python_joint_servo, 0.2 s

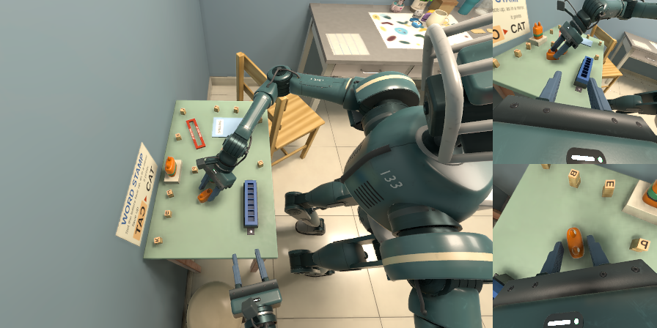R joints 77 29 -89 95 -120 53 31, 557 -14 32, 45 40 -80, 67 -75 1, 45. L joints 14 72 -22 113 -41 49 -74, 415 201 128, 24 -93 -28, -97 -26 1, 49. Torso joints 310. Base. Camera 429 281 744, 0 -50 -86, -100 -4 3
right.servo_j([1.345, 0.507, -1.549, 1.656, -2.098, 0.923, 0.541])
right.gripper.move(0.045)
left.servo_j([0.245, 1.264, -0.388, 1.979, -0.709, 0.849, -1.299])
left.gripper.move(0.049)
torso.move(0.310)
base.move(0.000, 0.000, 0.000)

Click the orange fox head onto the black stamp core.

right.servo_j([1.324, 0.485, -1.556, 1.617, -2.115, 0.900, 0.535])
left.servo_j([0.244, 1.264, -0.387, 1.979, -0.708, 0.850, -1.300])
